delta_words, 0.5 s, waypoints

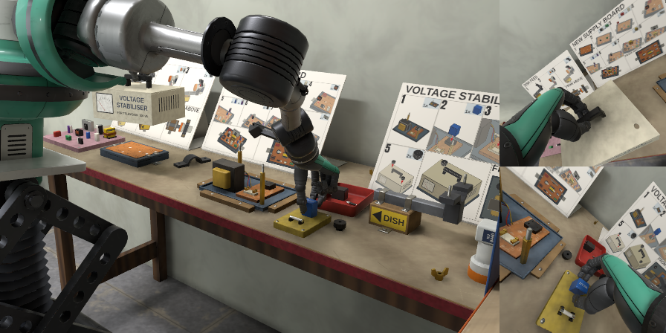R 136 431 1039, 0 100 1, 62 -1 78, 34, tips 15 23 124, 23 71 125, 6 71 125, -10 40 66, -22 39 60. L -293 207 1365, 0 100 0, -47 0 -88, 8, tips 15 -36 124, 24 -59 125, 8 -59 126, -9 -34 65, -21 -40 53. Base. Camera 1192, 0 32 95, 100 -1 0

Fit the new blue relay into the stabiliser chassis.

R near 1 tipaway 0 close 15t500509500i500491500m500491500r500500500l500500500 L up 1 close 8t504469485i497516493m498515493r500500500l500500500
